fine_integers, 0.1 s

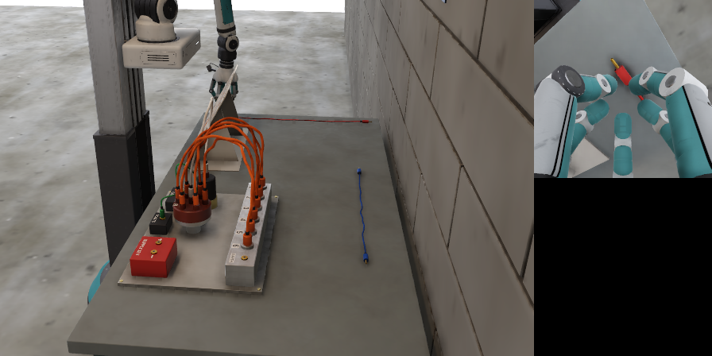R 220 363 64, -10 0 -100, 100 0 -10, 30, tips 0 -23 146, 21 -7 146, 13 19 147, -14 19 147, -21 -7 147. Base. Camera 625 -2008 832, -8 90 -42, 100 9 0
22042,36306,6402,-21687,-21717,1068,2982,0,-2268,14640,2147,-661,14641,1350,1859,14682,-1359,1865,14677,-2135,-692,14659,0,0,0

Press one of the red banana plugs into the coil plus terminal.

21838,36268,4291,-21875,-21525,1070,3000,0,-2264,14642,2131,-668,14647,1384,1929,14616,-1338,1940,14612,-2151,-683,14649,2,-1,0
